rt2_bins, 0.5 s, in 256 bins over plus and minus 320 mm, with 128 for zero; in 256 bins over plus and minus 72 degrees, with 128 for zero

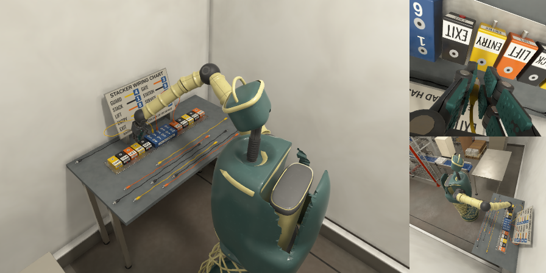R 926 -190 975, 38 -7 -92, 15 99 -1, 14. Base. Camera -263 829 2212, 42 -65 -63, -83 -55 1

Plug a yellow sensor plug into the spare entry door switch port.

0 128 129 126 128 128 128 255 128 128 128
